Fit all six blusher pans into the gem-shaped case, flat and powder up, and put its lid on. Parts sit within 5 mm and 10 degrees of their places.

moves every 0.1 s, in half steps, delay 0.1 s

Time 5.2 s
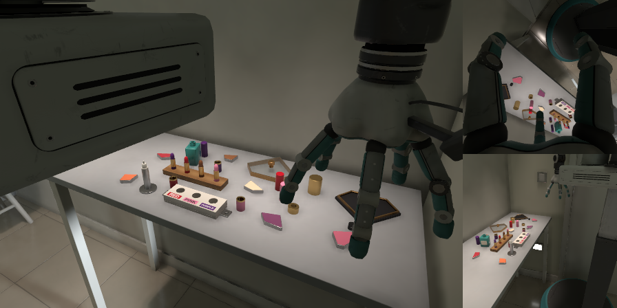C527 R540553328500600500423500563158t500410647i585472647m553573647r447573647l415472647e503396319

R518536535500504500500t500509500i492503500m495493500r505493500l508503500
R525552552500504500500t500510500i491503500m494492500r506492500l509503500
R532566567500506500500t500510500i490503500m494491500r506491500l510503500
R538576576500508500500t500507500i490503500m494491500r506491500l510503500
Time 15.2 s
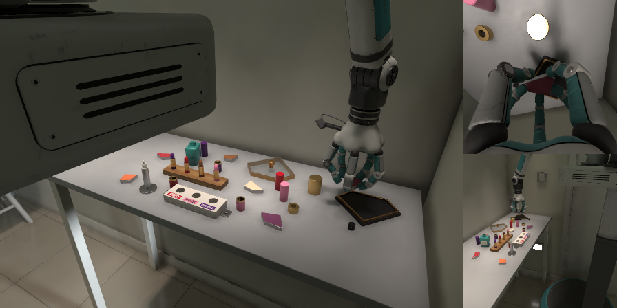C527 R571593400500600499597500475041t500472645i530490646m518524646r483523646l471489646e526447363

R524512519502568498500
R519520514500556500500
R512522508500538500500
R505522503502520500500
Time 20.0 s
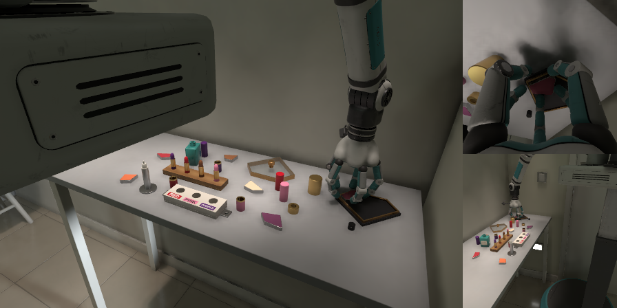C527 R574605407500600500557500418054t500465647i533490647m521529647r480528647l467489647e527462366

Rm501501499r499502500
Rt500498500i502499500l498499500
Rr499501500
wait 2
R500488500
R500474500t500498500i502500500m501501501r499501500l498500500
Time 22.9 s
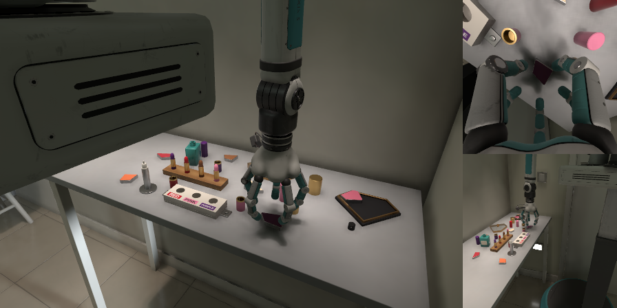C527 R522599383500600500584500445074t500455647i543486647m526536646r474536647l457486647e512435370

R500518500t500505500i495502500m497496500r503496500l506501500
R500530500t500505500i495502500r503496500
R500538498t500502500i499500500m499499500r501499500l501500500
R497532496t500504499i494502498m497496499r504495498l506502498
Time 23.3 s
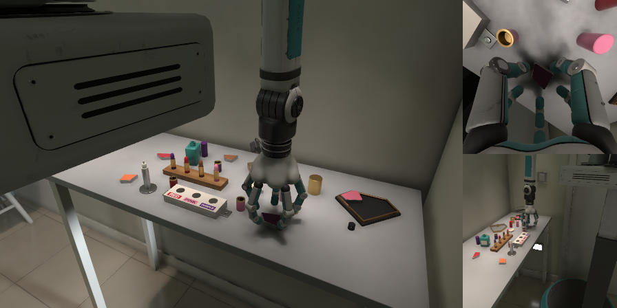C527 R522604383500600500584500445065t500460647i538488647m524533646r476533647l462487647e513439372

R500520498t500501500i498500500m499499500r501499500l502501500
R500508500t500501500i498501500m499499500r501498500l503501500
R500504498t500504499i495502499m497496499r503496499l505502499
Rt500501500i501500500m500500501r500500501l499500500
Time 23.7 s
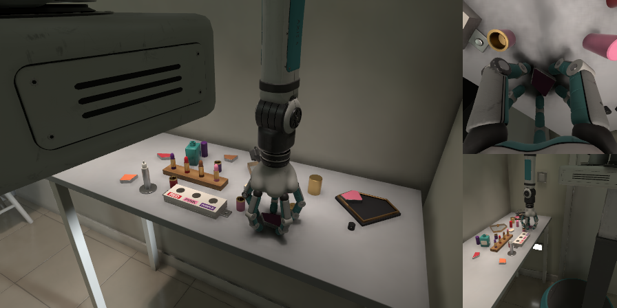C527 R522608383500600500584500445061t500462646i536489646m523531646r478531646l465488647e514444373

Rr500501500
Rt500500501i500500501m500500501r500500501l500500501
Rt500504500i497501500m497496500r503496500l504501500
Ri496501500r503496500
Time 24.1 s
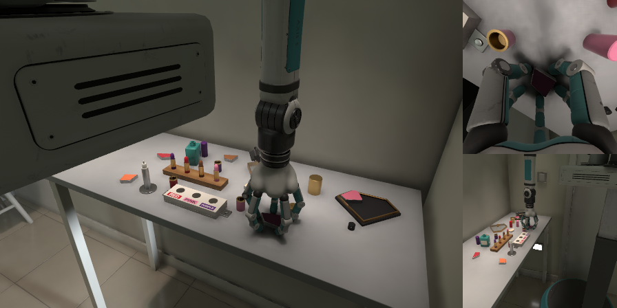C527 R522608383500600500584500445058t500463647i535489646m522530647r479530647l465489647e514444373

Rt500505500i495501500m497495500r503496500l505502500
Rt500504500i496501500m497496500r503496500l504502500
Rt500504500i496501500m497496500l504501500
Rt500501499i499500499m498498499r501499499l501500499
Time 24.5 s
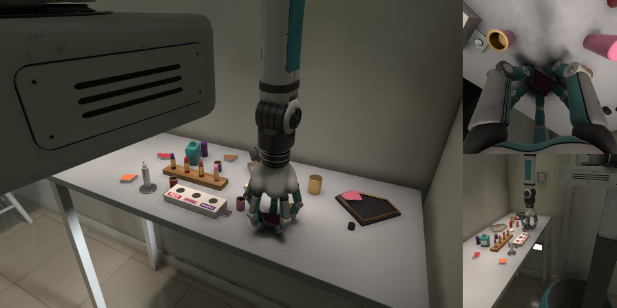C527 R522608383500600500584500445046t500469647i530490646m518525647r482525647l471491647e514444373

Rt500503498i495502498m496495497r504495497l505501498
hold
hold
R500488498m498496498r503498499
R502474498
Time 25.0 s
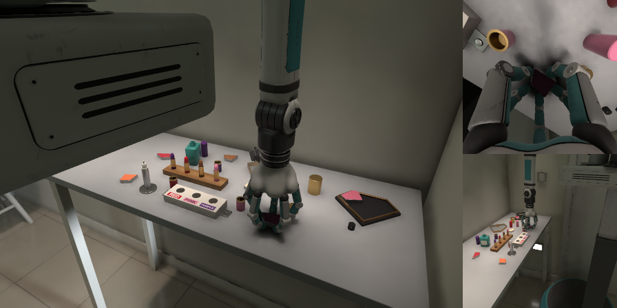C527 R522608383500600500584500445044t500469646i529490646m517524646r482523646l475492645e514444373

R504450497500502500500i496501499r504498499
R514434499500508500500
R548434506500524500500
R582448511500540500500
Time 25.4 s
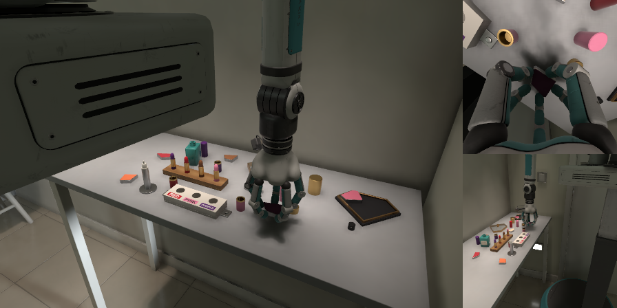C527 R523599384500600500582500443044t500469646i529490646m517524646r482523646l476492645e512436370

R606468517500552500500
R614484517500556500500
R616494517500558500500
R614498517500558500500
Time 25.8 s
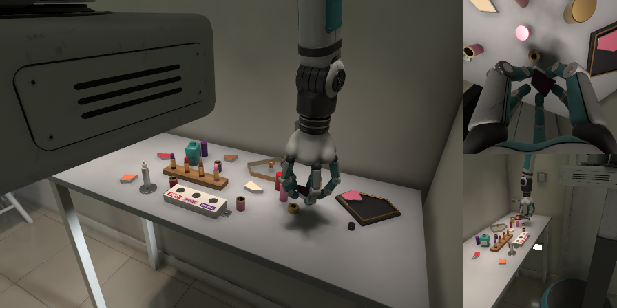C527 R541592387500600500562500421044t500469646i529490646m518524646r482523646l476492645e518433363

R614500519500558500500
R614500517500556500500
R614504517500556498500
R610510516500554498500
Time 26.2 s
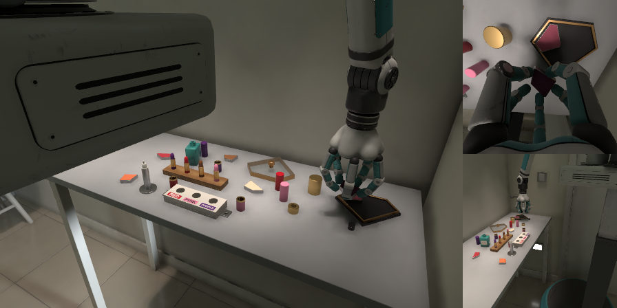C527 R566592391499600500523500403044t500469646i529490646m518524646r482523646l476492645e527442359

R591522514500546498500
R568532510502536498500
R538532506502520498500
R515526501500508498500
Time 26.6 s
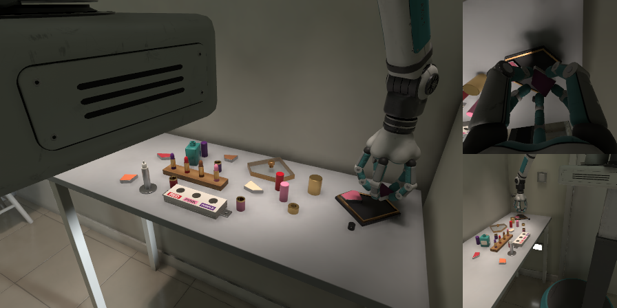C527 R589596394499600500484499401044t500469646i529490646m518524646r482523646l476492645e533457357

R502512500
hold
R500496500
R500498498502500500500
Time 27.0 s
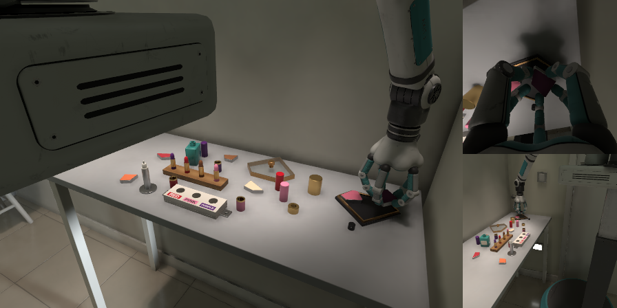C527 R591600395500600499480499402044t500469646i529490646m518524646r482523646l476492645e534461357

hold
hold
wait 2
Ri495500498m498496499r504499499
hold
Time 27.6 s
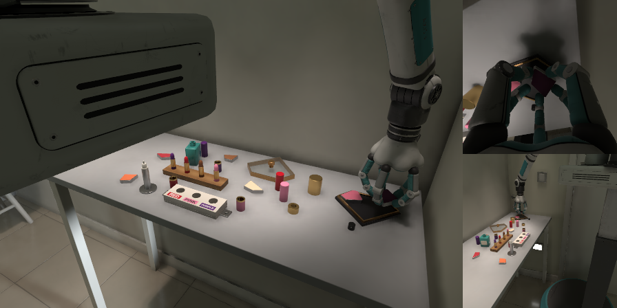C527 R591600395500600500480500402044t500469646i529490646m518524646r482523646l476492645e534461357

hold
R498508500
R498518500500498500500
R498522498
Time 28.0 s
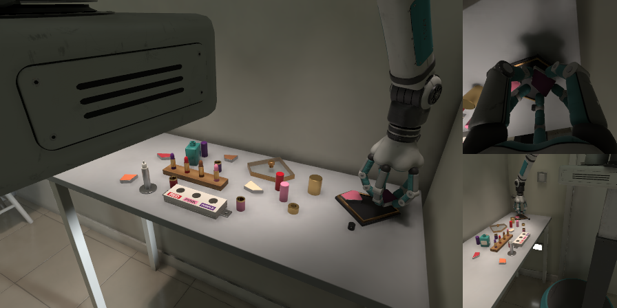C527 R591601395500600500480500402044t500469646i528490646m518524646r483524646l476492645e534462357

R497520496
R498512498
Ri497501499m498497499r502499499
R498500498t500501500i499500500m499499500r501499500
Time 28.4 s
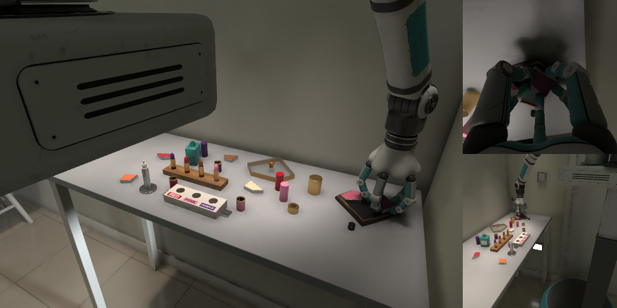C527 R590605395500600500481500402044t500469646i528490646m518524646r483524646l476492645e534466358

R500498498t500499500i501500500m500501500r500501500
R504498497r500501500l499500500
R509498494t500499500m501501500r500501500
R507498494
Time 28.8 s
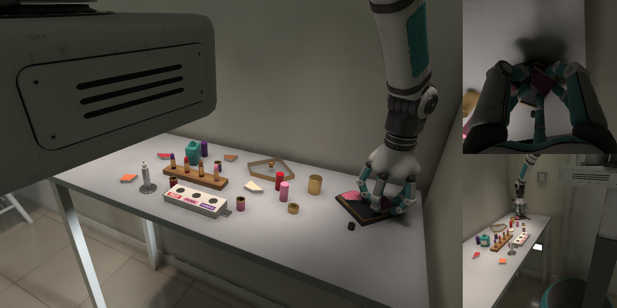C527 R591605395500600500481500402046t500468646i530489646m519525647r482524646l476492645e534466357

R505498497
hold
Rt500499500i501499500r499501500l498499500
Rt500497500i502499500m501502500r498502500l497499500
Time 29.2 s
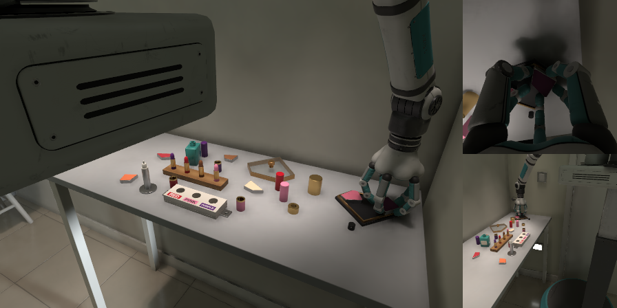C527 R592605394500600500481500402047t500468646i530490646m519526647r482525646l475492645e535467357

hold
Rt500499500i502500500m502503500r498503500l496499501
R500498498i502500500l495498501
Rt500500501l495498501
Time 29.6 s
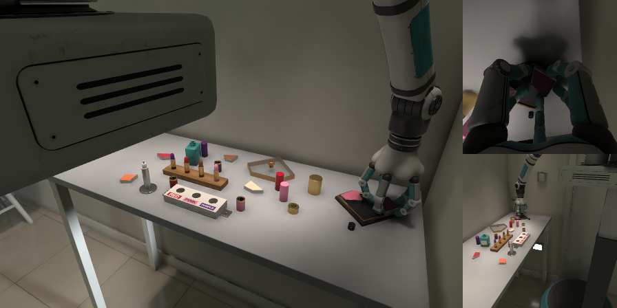C527 R592605394500600500481500402052t500465646i532489646m520527647r480527646l472491645e535467357

Ri502500500r499501500l496499501
Rl497499501
Rt500499500
Rt500502500i499500501m498498500r501499501l500500501
R500498498500498500500t500505500i496501501m496496500r503497501l504502501
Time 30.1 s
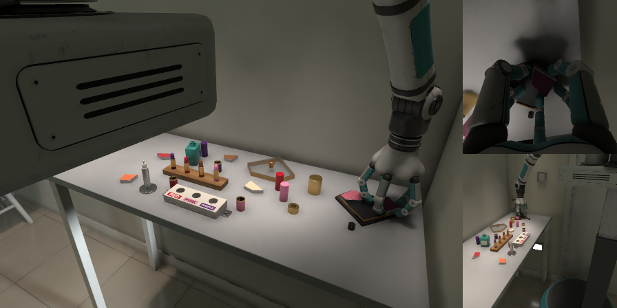C527 R592605394500600500481500402055t500465647i534489646m521529647r479528646l467489646e535467357

R500496498500494500500r503496500l504502500
Rt500505500i495502500m497495500r504495500l506502500
Rt500502499i497501499m498497499r502497499l503501499
R498498498t500504498i494502497m496494497r504495497l506502497
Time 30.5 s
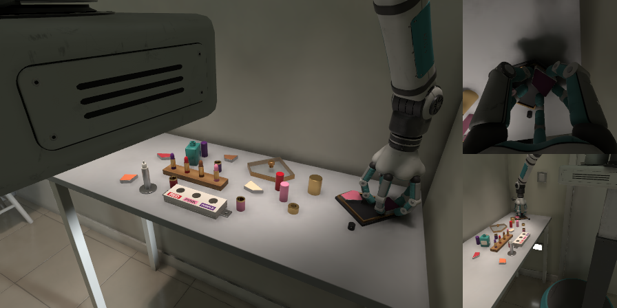C527 R592605394500600500483500401045t500470647i530490647m518525647r482525647l471491647e535467357

Rt500504498
hold
Rm497496498r504498499
hold
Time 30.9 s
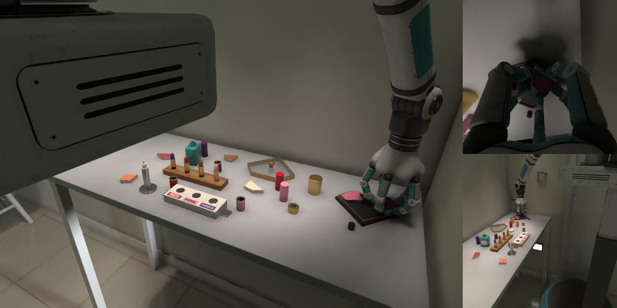C527 R592605394500600500483500401043t500470646i529490646m517524646r482523646l476492644e535467357

R496496501
R491496504
R489498504500502500500
R489500504t500503499i497501499m498496499r503499499
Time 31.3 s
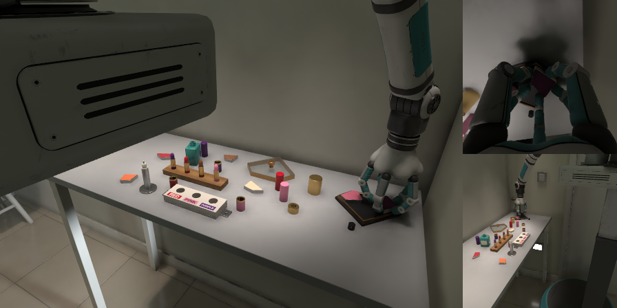C527 R591605395500600500483500401043t500470646i528490646m517524646r482523646l476492644e534466357

R492500502t500501500i499500500m499499500r501500500
Rt500499500i501500500m500501500r500501500
Rl499500500
Rt500499500i501500500m501501500r499501500l498499500
Rt500499500r499501500
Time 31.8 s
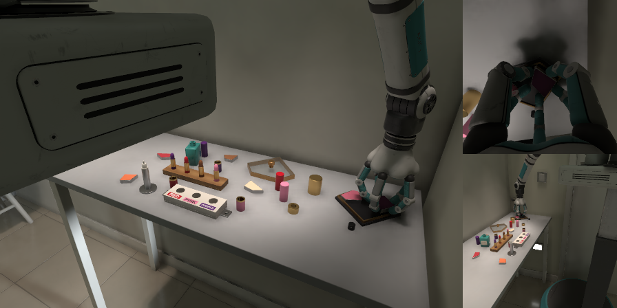C527 R590605395500600500483500402046t500469647i530490646m518526647r481524646l476492644e534466358

Rt500497500i502499500m502502500r498502500l497499501
Rl498499501
Rr499502500l496499501
Rt500499500i501500500r500502500l495499501
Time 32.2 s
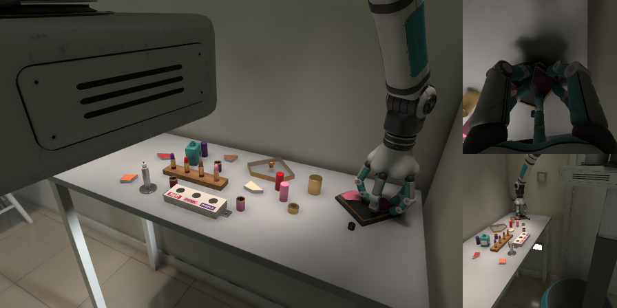C527 R590605395500600500483500402050t500467647i531489646m519527647r480525646l473491645e534466358

Rl495498501
Ri501500500
Rr500501500l498499501
hold
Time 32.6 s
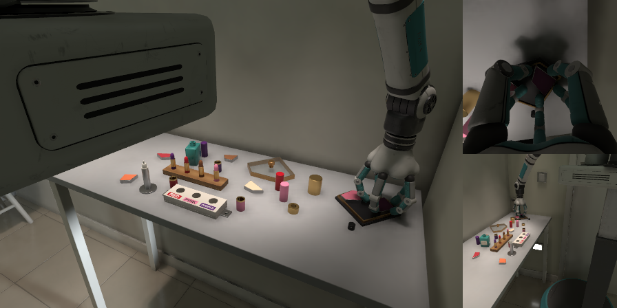C527 R590605395500600500483500402052t500466647i532489646m520528647r480527646l468490646e534466358

hold
R503498495
R508498490
R508498490
R507498492
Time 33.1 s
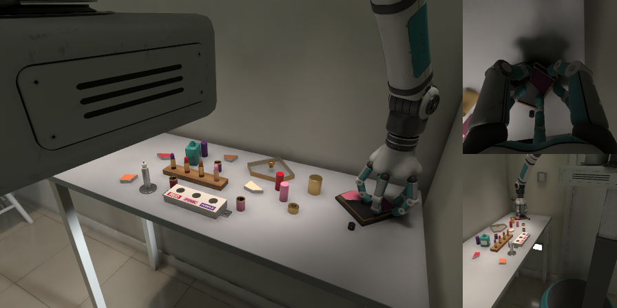C527 R591605394500600500483500402053t500466647i533489646m520528647r479528646l468489646e534466357

R503498495
Rt500498500i502500500m501501500r499502500l498499500
Rt500497500m502502500
Rr499502500
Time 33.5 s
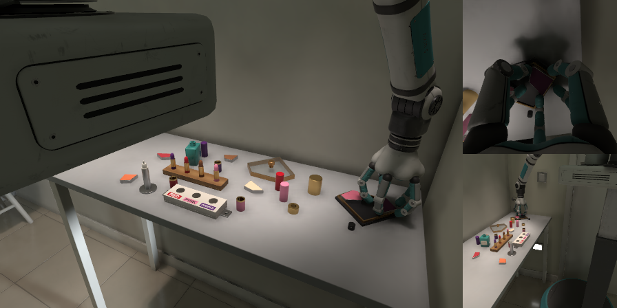C527 R592605394500600500483500402055t500464647i534489646m520528647r479528647l467489646e535467357

Rm501501500l499500500
Rt500501500
Rt500501500
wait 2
R500486498
R498470498t500498500i502499500m501501500r499501500l498499500
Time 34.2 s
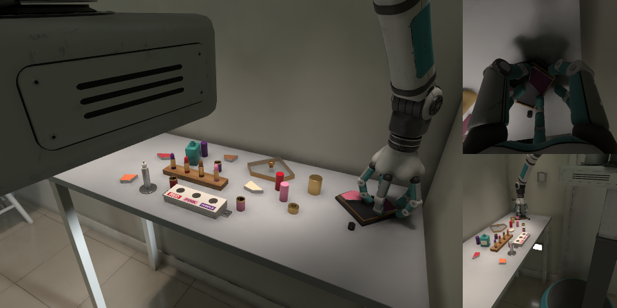C527 R592605394500600500483500402058t500463647i535489646m522530647r478530647l466489646e535467357

R492444502t500495500i505498500m503504500r497504500l495498500
R479428508500498500500t500492500i508497500m505507500r496506500l492497500
R452424522500492500500
R420436535500488500500l496499500
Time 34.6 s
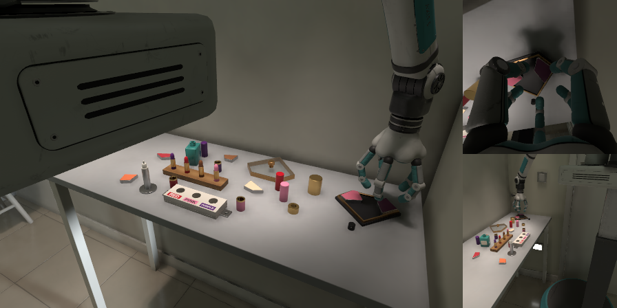C527 R589593395500600500484500401069t500457647i540487646m525534647r475534647l460487646e533456357

R399458546500486500500
R392480551500484500500
R388494552498482502500
R388498552498482502500
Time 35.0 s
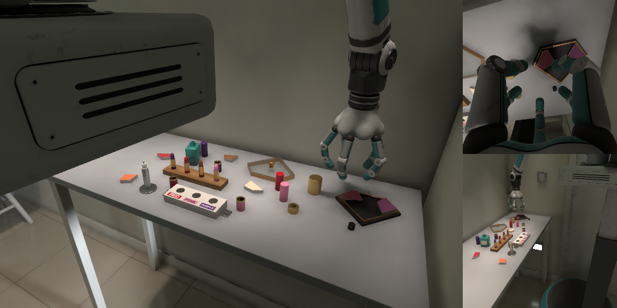C527 R568586405501600500495500400074t500455647i543486646m527537647r474536647l458486646e523442363

R388498552500484500500
R388498550500484500500
R390498550500484502500
R390498550500484502500
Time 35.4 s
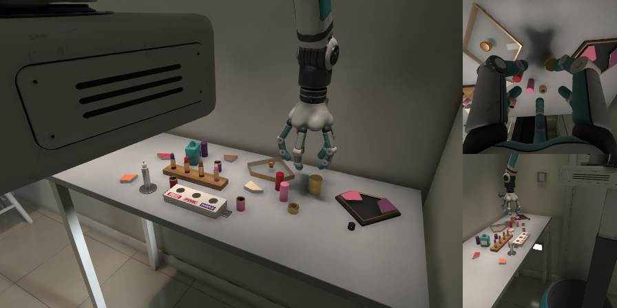C527 R544586417501600499507499400074t500455647i543486646m527537647r474536647l458486646e511438372

R390498552502482502500
R390498550502482502500
R390498552500484502500
R390498552500484500500
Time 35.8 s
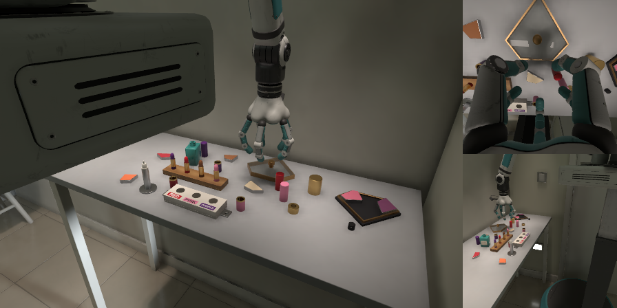C527 R520586428500600500520500402074t500455647i543486646m527537647r474536647l458486646e498436380

R390500550500484500500
R390498550500484502500
R392498549500484502500
R392496551502482502500
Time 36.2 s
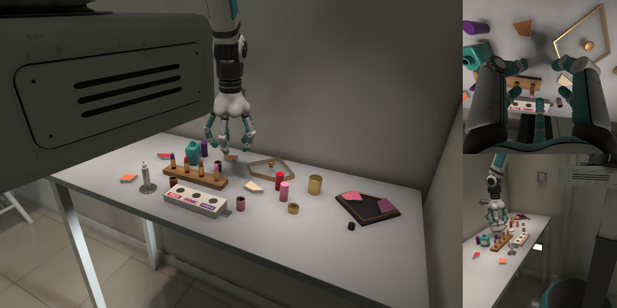C527 R496586440500600499532499405074t500455647i543486646m527537647r474536647l458486646e484437386

R390498552502482502500
R390498550500484502500
R390498550500484500500
R390500552500484500500
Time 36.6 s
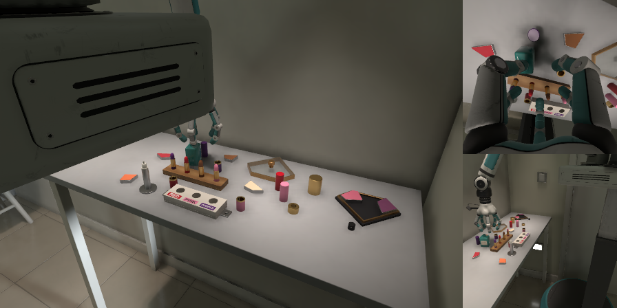C527 R473586451500600499543499410074t500455647i543486646m527537647r474536647l458486646e469440391

R392510549500484502500
R397522546502484502500
R420540535502488502500
R444552524500492502500
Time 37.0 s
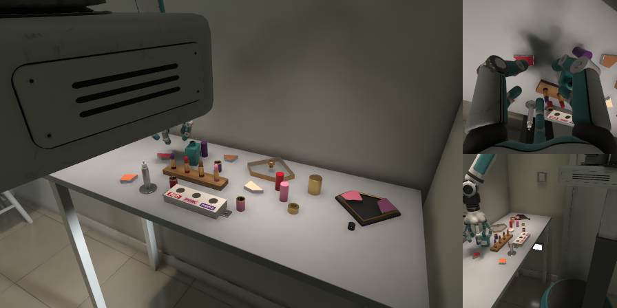C527 R450589462500600500554499416074t500455647i543486646m527537647r474536647l458486646e456449394

R472548512
R490532502502498500500
R500514498
hold
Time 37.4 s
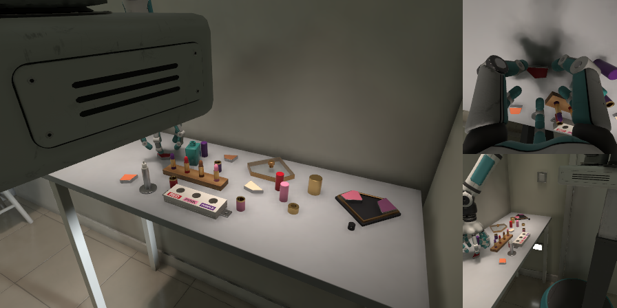C527 R445599465500600499556499417074t500455647i543486646m527537647r474536647l458486646e452460396

hold
hold
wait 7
R500504498t500504500i497501500m498497500r502497500l503501500
R500514500500498500500t500507500i494502500m496494500r504494500l506502500
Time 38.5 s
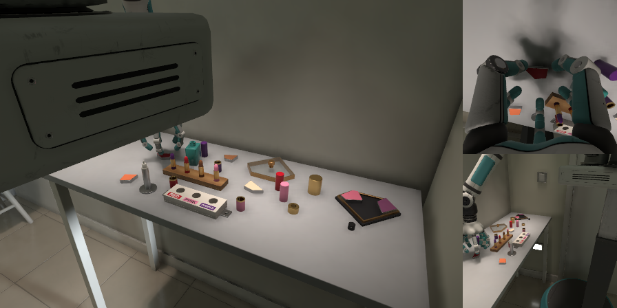C527 R445599465500600500556500417074t500455647i543486646m527537647r474536647l458486646e452460396

R498528500t500510500i491503500m494491500r506492500l509503500
R498538500t500505500i494502500m497495500r503496500l504502500
R498532498t500505500i496501500m496495500r503496500l505502500
R500520498t500501500i499500500m499499500r501499500l501500500
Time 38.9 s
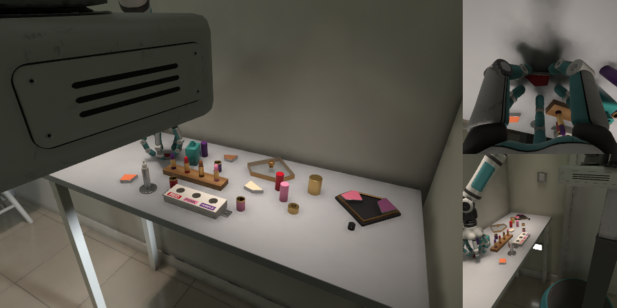C527 R444606466500600499557499418057t500464647i535489646m522529647r479529647l465489647e451466397

R501508496t500505498i495502498m496495498r504495498l506502498
R501502496t500501500i499500500m499499500r501499500l501500500
Rm499499500
Rt500502499i497501499m497496498r502497499l503501499
Rt500501500i500500501m499499500r500499500l500500501
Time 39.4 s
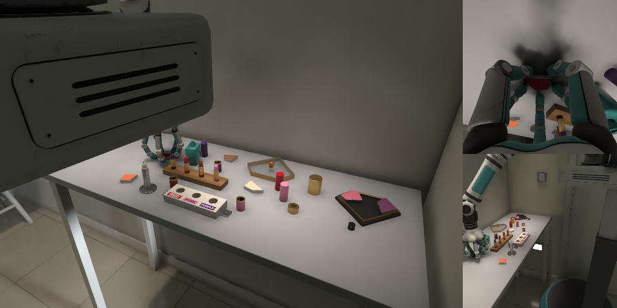C527 R444608466500600500557500418050t500467646i533489646m519527646r481527646l468490646e451469397

Rt500504500i497501500m498497500r502497500l503501500
Rt500506501i495502501m499498501r503495501l505502501
Rt500504500i491503500m498497500r502497500l509503500
Rt500504500i496502500m497497500r503496500l504501500
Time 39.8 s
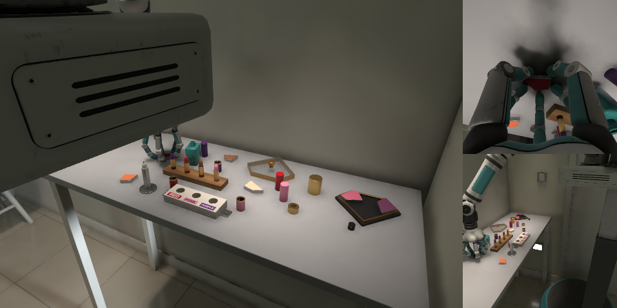C527 R444608466500600500557500418043t500471646i530490646m517524646r482524646l470490646e451469397

Rt500504500i495502500m497497500r503496500l505501500
Ri497501500m497497500l503501500
Rt500501499i496501498m498497498r502498498l505501498
Rt500502498i496501498m498496498r502498498l506502497
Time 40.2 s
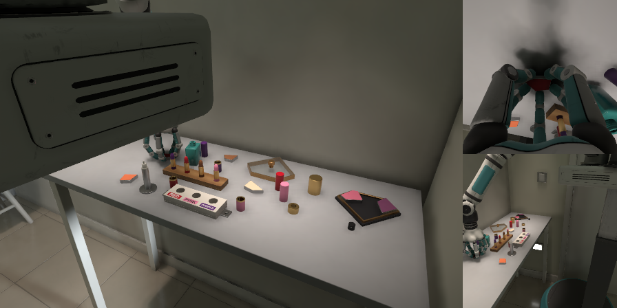C527 R444608466500600500557500418035t500475647i524492647m515522647r486519647l475492647e451469397

hold
Ri499501499m498497498r500500499l504501498
Rt500501499
hold
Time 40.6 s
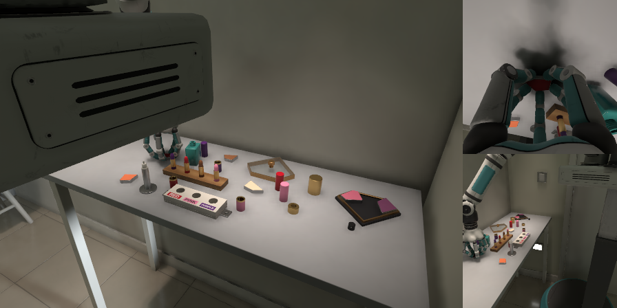C527 R444608466500600500557500418033t500475646i522492646m515521646r487518645l476493646e451469397

Rt500501500
R500496498i499501500
R500486498
R502472498
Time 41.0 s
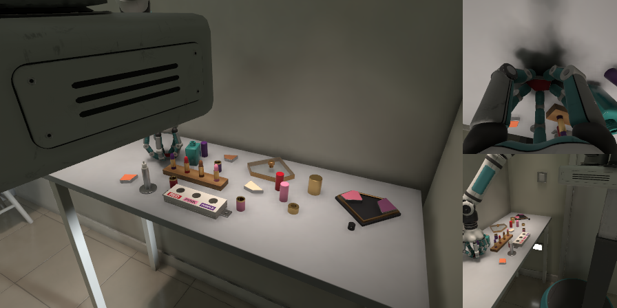C527 R444608466500600500557500418034t500474646i523493645m515521646r487518644l476493646e451469397

R504446497500498500500
R511426492500494500500
R532416479500476500500
R561422461500454500500
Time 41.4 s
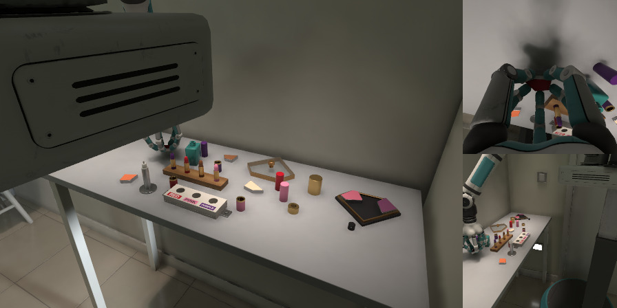C527 R445598465500600500558500419034t500475646i523493646m515521646r487518644l476493646e452460396

R585444447498436500500
R598470441498426500500t500502499l505501498
R603488437498422500500i498501499m497496498r501499500
R604494439500420500500l506501498
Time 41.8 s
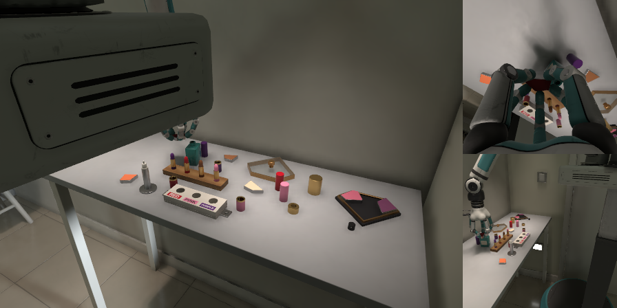C527 R462586456500600500587500451034t500475646i523493646m515521646r487518644l476493646e461443392

R603498437500420500500t500502499
R603498437500420500500
R603498437500420500500
R603498437500420498500
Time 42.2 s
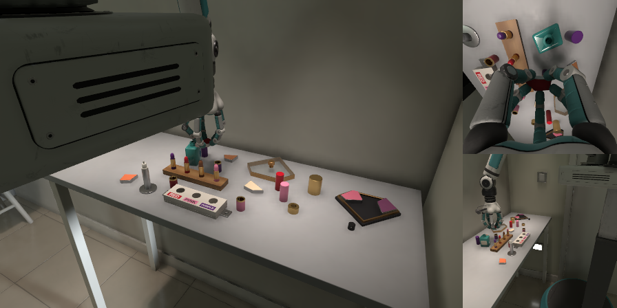C527 R484586443499600500600501507033t500475646i522493645m515521646r487518645l476493646e475437389

R603498437500420498500r501499499
R601498438500420500500
R603498437500420500500
R603498437500420498500
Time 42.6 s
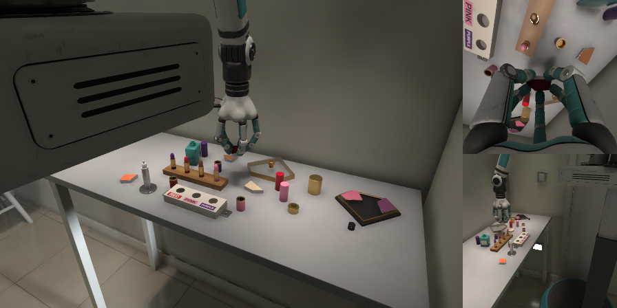C527 R506586430499600500579500561033t500475646i522493645m515521646r487518644l476493646e489434383

R603498437500420498500
R603498437500420498500
R603498437500420500500
R603498437500420500500
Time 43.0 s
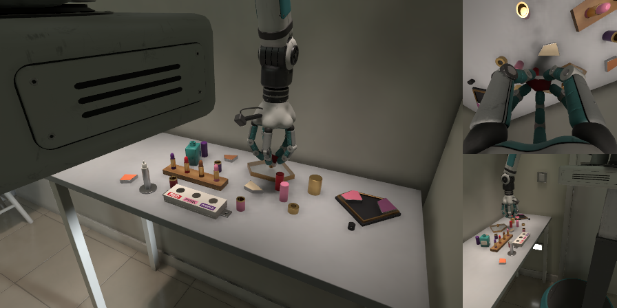C527 R528586417500600500532500595033t500475646i522493645m515521646r487518644l476493646e503433376

R603498437500420498500
R602498440500420498500
R602498440500420498500
R603502437500420498500
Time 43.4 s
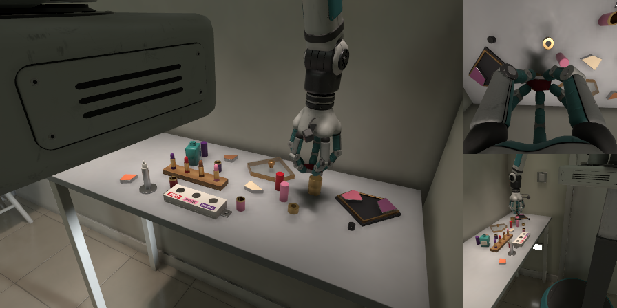C527 R550586404499600500474500596033t500475646i522493645m515521646r487518644l476493646e515435367

R601514438500422500500
R594528443500426500500
R573544456500442498500
R547554470500460498500
